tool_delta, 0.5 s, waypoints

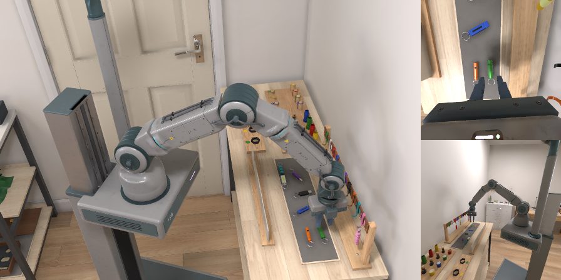R 282 1141 979, -1 100 9, 99 -1 15, 28. Base. Camera 1218, -5 62 78, 100 7 0

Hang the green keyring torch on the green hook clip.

R503499544500500501500 B500500500
